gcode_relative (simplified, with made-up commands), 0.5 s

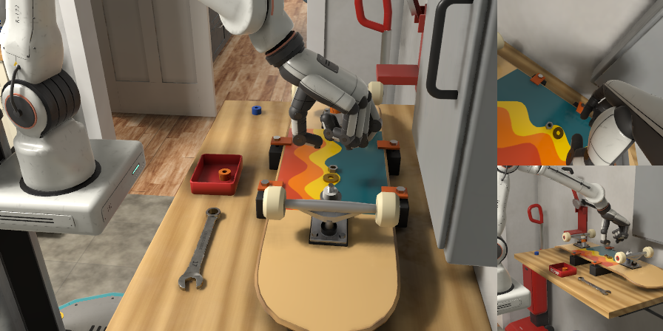R 643 -75 129, 0 1 -100, 100 -2 0, 20, tips 24 38 155, 24 95 156, 9 62 105, -14 57 94, -30 56 84. Base. Camera 647 -902 573, -16 85 -50, 99 16 -4

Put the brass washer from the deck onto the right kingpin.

G91 G1 X0.8 Y20.2 Z-32.2 A-0.5 B0.1 C0.0 S19.9
